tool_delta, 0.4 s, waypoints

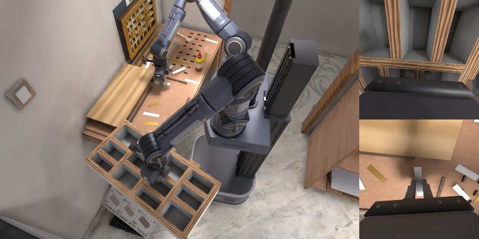R -115 999 942, 0 100 0, 19 0 98, 17. L -87 836 320, 0 100 0, 59 0 80, 18. Base. Camera 1879, -1 83 56, 100 2 0

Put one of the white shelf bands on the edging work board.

R525506443500500478496 L501501494501502500482 B500500500
